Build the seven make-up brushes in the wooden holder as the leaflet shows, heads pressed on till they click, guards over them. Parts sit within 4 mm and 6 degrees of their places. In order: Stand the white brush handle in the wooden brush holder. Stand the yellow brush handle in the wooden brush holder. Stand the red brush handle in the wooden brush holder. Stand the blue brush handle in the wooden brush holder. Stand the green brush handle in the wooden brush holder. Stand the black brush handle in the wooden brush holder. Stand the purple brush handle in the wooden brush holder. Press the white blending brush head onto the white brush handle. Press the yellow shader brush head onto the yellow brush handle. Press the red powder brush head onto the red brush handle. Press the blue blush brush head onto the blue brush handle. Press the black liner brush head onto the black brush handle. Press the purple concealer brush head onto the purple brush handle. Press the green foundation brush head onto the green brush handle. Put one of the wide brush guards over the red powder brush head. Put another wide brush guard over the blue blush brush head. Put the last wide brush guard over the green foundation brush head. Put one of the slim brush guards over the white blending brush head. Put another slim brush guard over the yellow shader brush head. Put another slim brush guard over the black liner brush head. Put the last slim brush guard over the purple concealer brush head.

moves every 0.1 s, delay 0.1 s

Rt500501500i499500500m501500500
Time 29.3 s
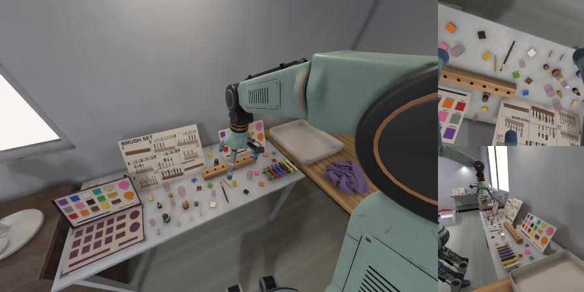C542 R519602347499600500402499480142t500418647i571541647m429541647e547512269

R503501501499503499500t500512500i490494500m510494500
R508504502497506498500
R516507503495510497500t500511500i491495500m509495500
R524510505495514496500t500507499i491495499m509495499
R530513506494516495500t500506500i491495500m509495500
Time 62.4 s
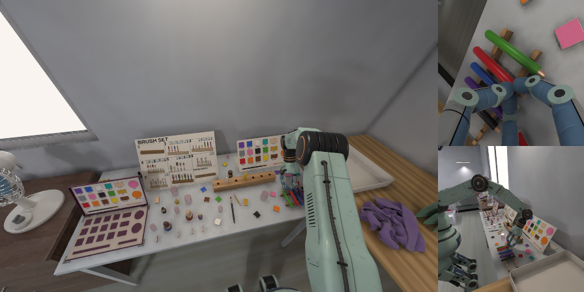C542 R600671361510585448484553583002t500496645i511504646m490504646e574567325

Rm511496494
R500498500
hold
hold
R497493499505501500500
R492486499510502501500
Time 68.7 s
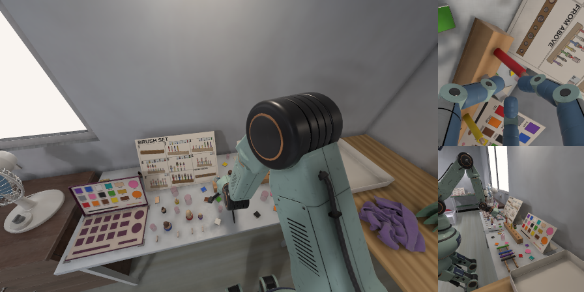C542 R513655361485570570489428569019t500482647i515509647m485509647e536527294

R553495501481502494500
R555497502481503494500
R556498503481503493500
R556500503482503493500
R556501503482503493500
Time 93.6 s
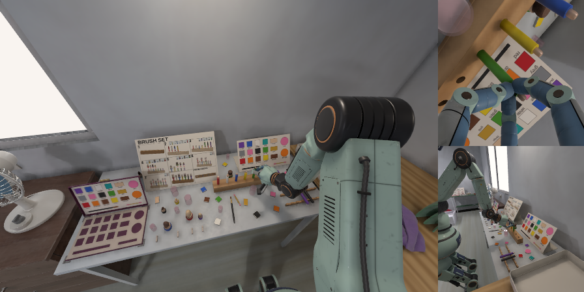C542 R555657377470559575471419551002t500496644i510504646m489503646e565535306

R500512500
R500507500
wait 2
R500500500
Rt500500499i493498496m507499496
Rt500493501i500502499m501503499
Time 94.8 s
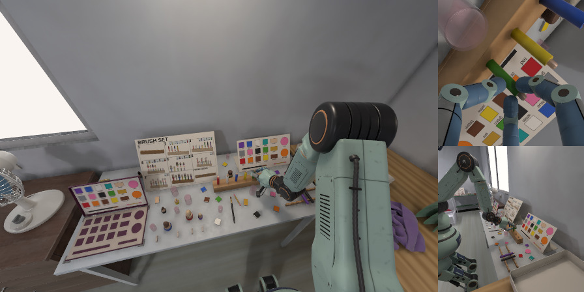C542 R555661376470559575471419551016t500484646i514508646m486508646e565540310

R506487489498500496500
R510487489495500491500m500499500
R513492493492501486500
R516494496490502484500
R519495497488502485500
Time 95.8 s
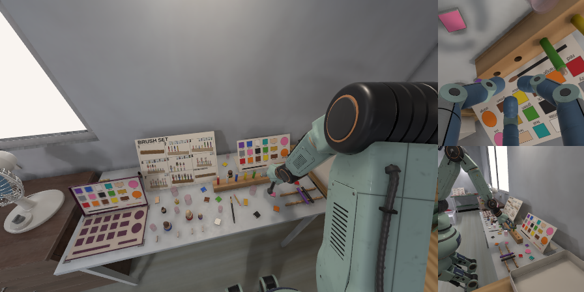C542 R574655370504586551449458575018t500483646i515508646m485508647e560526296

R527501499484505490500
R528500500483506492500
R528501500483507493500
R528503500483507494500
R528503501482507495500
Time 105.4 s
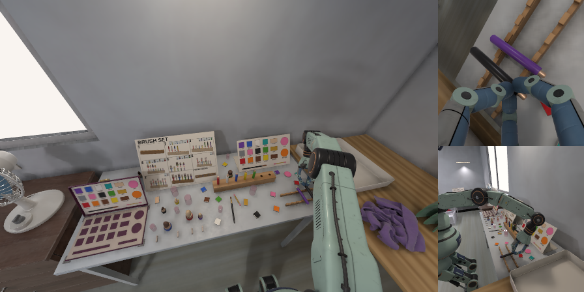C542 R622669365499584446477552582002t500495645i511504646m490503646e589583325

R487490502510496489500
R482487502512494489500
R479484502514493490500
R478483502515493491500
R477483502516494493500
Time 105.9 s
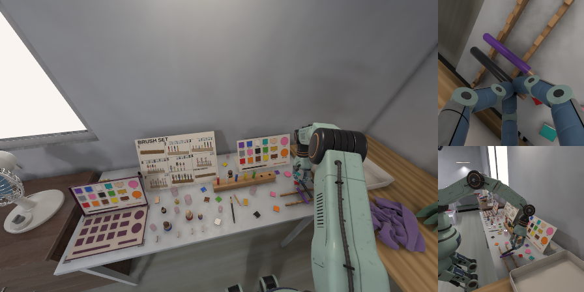C542 R616664367518591463478540589002t500495644i511504646m490503646e579561321

R476483503517493494500
R477483503518493496500
R478485502518494498500
R477485503518494499500
R477485503518494500500
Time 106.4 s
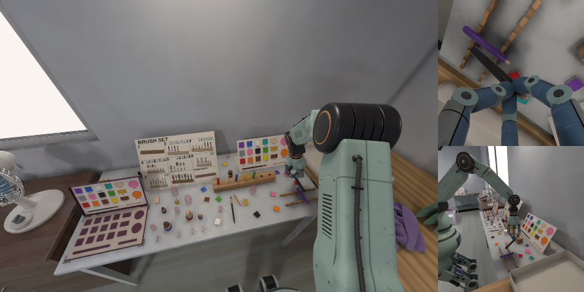C542 R604656370530595496470513595002t500495644i511504646m490503646e567538308

R477485503518494502500
R478486502518495504500
R478487503518495505500m512496494
R478488503518495506500
R478489503517495508500
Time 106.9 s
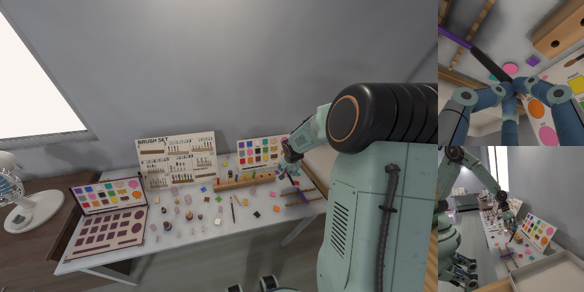C542 R590647373524591535460476589002t500495644i511504646m490503646e561524293

R479489503516496509500
R480491503516496510500
R479493502515496511500
R478495502514496513500
R480496503513496514500
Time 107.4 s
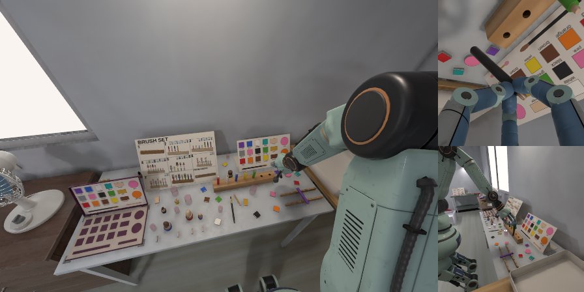C542 R578641375506579562462445574002t500495644i511504646m490503646e560521288

R482499503512496515500
R484502503511497516500
R487507503510498516500
R490512502507498515500i489496494
R495515501505498512500
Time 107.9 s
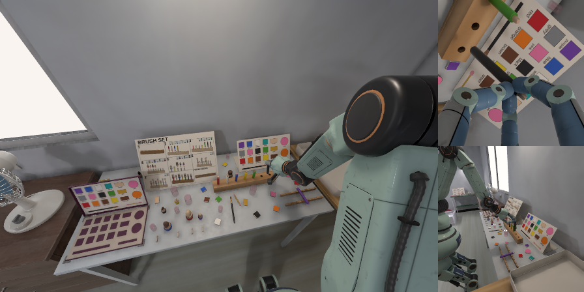C542 R569641377482563576477422559002t500495644i511504646m490503646e565525294

R498515501503499507500
R500510500501500503500m512497494
hold
hold
hold
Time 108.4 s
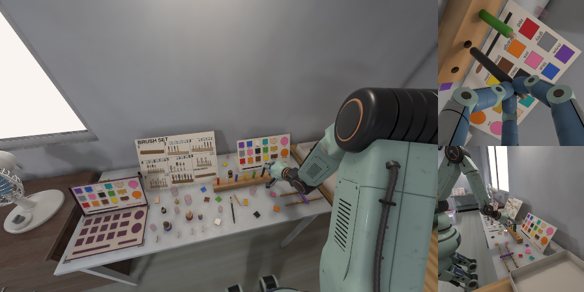C542 R568646377476558578484419556002t500495644i511504646m490504646e568529299

R500506501
R500510501501500501500
R500511501
R500509501
R500506503
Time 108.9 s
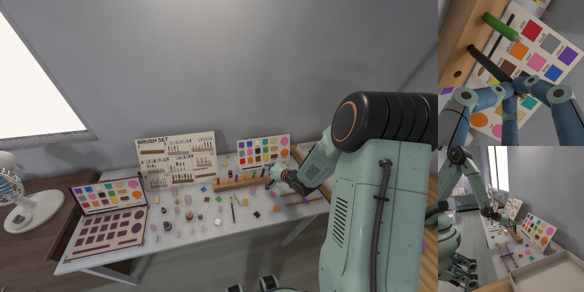C542 R568650377475557578484418555002t500495644i511504646m490504646e569532301

R501504504
R501505503
R501505502
R500507500i488496494
R499510499
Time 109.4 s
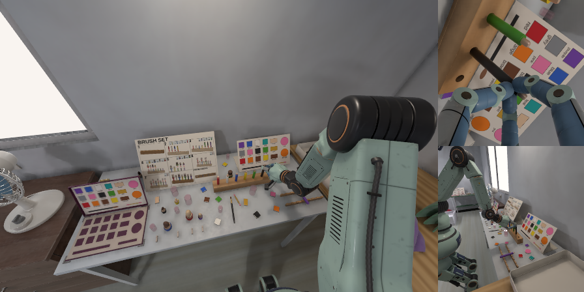C542 R568653379476557578484418555002t500495644i511504646m490504646e570535305

R499513499
R500515500
R501515500
R500511500
R500506500
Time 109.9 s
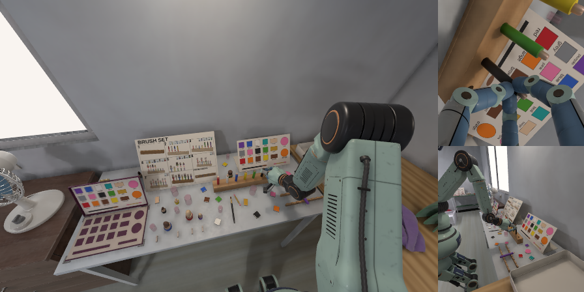C542 R568660379476557578484418555002t500495644i511504646m490504646e571540309

R500502500
Rm512495494
hold
Ri489496494m511495494
Rt500500499i492498496m508497495
Rt500493501i499502499m501501498
Rt500488502i503504500m496504500
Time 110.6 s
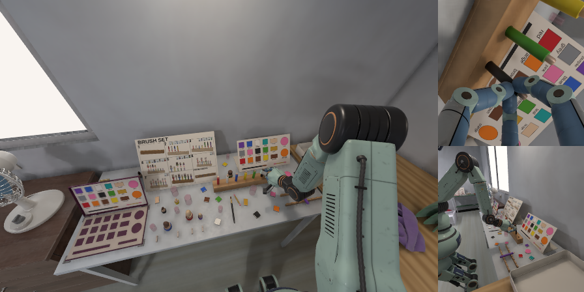C542 R568661379476557578484418555002t500495644i511504646m490504647e572541310

Ri504505500m495505500
Ri504504501m495505501
Ri502502501m497502501
hold
R500498499t500499500i501500500m499500500
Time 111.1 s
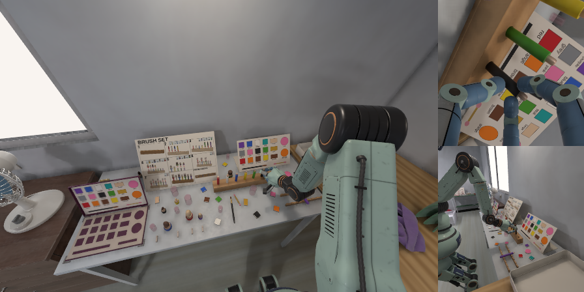C542 R568661379476557578484418555018t500483646i515509647m485509647e571541310

R502493494500500499500
R504488489498500497500
R507488489494500492500
R509491492491500487500
R511494494489501486500
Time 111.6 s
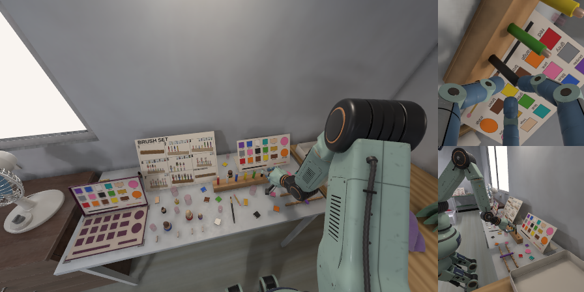C542 R570657375479562576479421558019t500482646i516509646m484509647e570535305

R514495495488502486500
R515496496488502486500
R516498496487503486500
R517499496486503487500
R517499496486503489500
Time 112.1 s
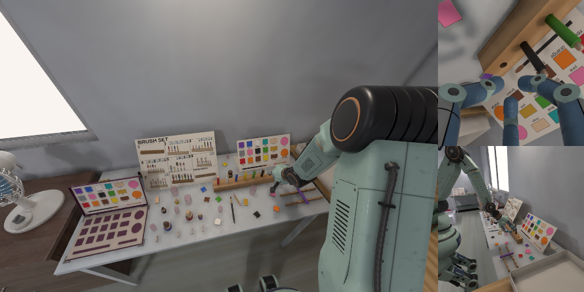C542 R578656372500580561464443574020t500482646i516509646m484509647e564528297

R519500497485503490500
R520500498484504490500
R519501498484504491500
R518502498483504493500
R520503498483505494500
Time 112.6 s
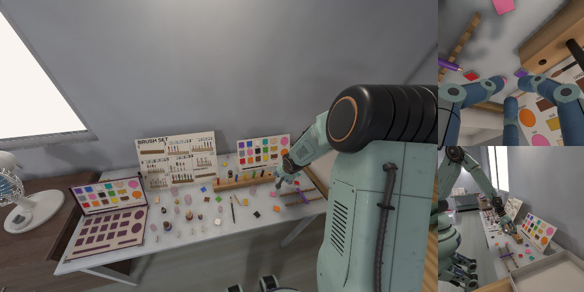C542 R589657369520592533461477589020t500482646i516509646m484509647e563529299

R520503498483506495500
R519504498482506496500
R519505498482506497500
R519506499483506498500
R519507499483506500500
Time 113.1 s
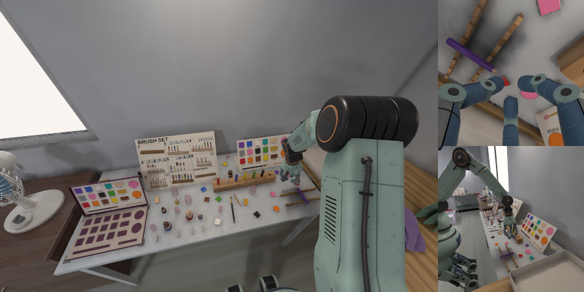C542 R600659366528596499470510595020t500482646i516509646m484509647e567538309

R518508498483507501500
R518509498483507502500
R517510499483507503500
R515511499484507504500
R513513499485506505500
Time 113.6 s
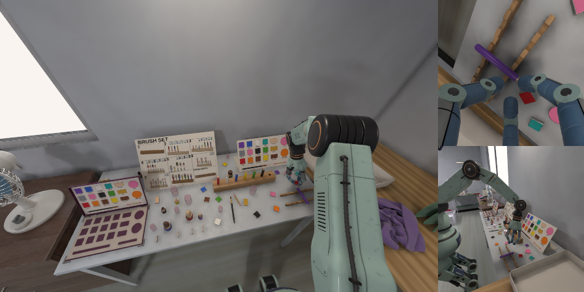C542 R608663365523592469480536591020t500482646i516509646m484509647e573553318

R510515500487505506500
R506515499491504505500
R503513499495502503500
R501508500
R500503500499500500500
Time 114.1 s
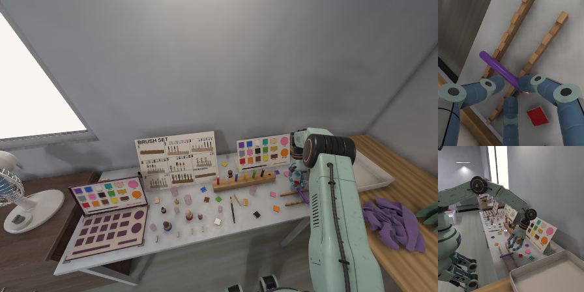C542 R613670364511585449483553583020t500482646i516509646m484509647e580573325

hold
hold
R503506500
R506512500
R506512500
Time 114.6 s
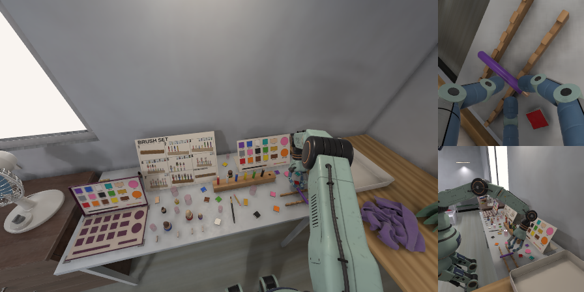C542 R613672364511585448483553583020t500482646i516509646m484509647e581574326

R503509500
R501508500
R500507500
hold
hold
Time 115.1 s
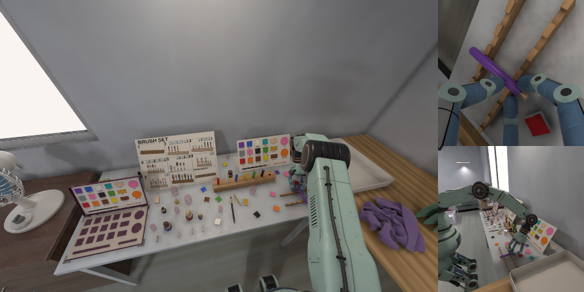C542 R615677364511585448483553583020t500482646i516509646m484509647e582578327

Rt500505500i496498500m504498500
hold
Ri496498500m504498500
Rt500505500i495498500m505498500
Rt500504500i499500500m501500500
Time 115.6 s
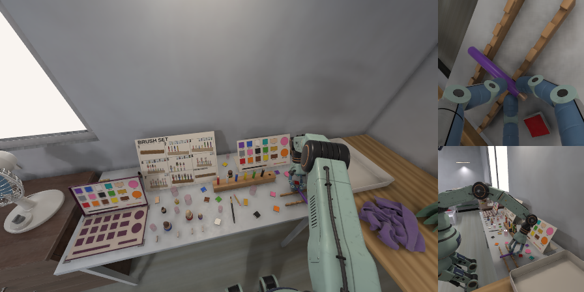C542 R615677364511585448483553583012t500487646i513507647m487507647e582578327

Rt500505500
Rt500505500i500501499
Rt500505500
Rt500502499i494497498m505497498
Rt500504497i491495496m509495496
